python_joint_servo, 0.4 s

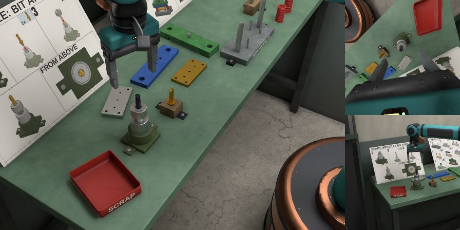R joints 22 10 78 0 92 62, 703 -262 209, 0 0 -100, 99 11 0, 83. Camera 968 392 779, -34 -62 -70, -88 48 0
arm.servo_j([0.387, 0.170, 1.359, -0.001, 1.613, 1.077])
arm.gripper.move(0.083)

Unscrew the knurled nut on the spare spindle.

arm.servo_j([0.384, 0.153, 1.435, -0.001, 1.550, 1.287])
arm.gripper.move(0.059)
